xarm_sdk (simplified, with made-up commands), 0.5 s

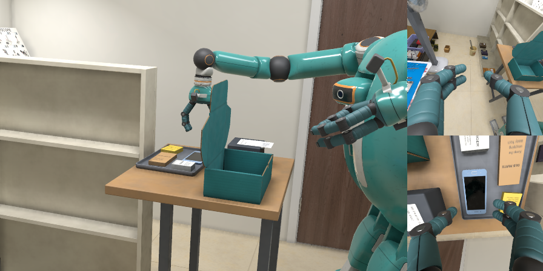R 576 -237 113, 1 1 -100, 97 -25 0, 65, tips 0 -42 145, 12 40 146, -12 40 146. L 323 529 291, 81 -32 -50, -28 -95 15, 32, tips 0 25 146, 12 -24 147, -12 -24 147. Base. Camera 490 1290 447, 5 -97 -23, -100 -6 5
right.set_servo_cartesian([575.6, -236.7, 112.5, 179.8, -0.4, 75.7])
right.set_gripper_position(439)
right.move_thumb(0.0, -42.0, 145.4)
right.move_index(11.5, 40.3, 146.3)
right.move_middle(-11.5, 40.3, 146.3)
left.set_servo_cartesian([322.8, 528.8, 291.0, 163.5, -58.5, -2.3])
left.set_gripper_position(213)
left.move_thumb(0.0, 24.7, 145.9)
left.move_index(11.5, -24.0, 146.8)
left.move_middle(-11.5, -24.0, 146.8)
base.move(0.0, 0.0, 0.0)

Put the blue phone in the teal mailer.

right.set_servo_cartesian([579.4, -235.3, 35.4, 179.8, -0.4, 75.7])
right.set_gripper_position(344)
right.move_thumb(0.0, -35.3, 144.9)
right.move_index(11.5, 35.2, 146.3)
right.move_middle(-11.5, 35.2, 146.3)
left.set_gripper_position(215)
left.move_thumb(0.0, 24.7, 146.0)
left.move_index(11.5, -23.5, 147.0)
left.move_middle(-11.5, -23.5, 147.0)
